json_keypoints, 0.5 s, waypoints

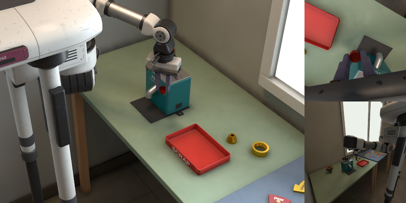R 590 51 176, 0 0 -100, -61 79 0, 24. Base. Camera -245 -1120 1212, 44 66 -61, 83 -55 2
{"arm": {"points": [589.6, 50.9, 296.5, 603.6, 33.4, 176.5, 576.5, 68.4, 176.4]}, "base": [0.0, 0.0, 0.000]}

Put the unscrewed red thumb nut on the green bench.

{"arm": {"points": [547.6, 30.0, 200.5, 543.7, 20.8, 80.5, 552.2, 38.8, 80.5]}, "base": [0.0, -0.1, 0.000]}
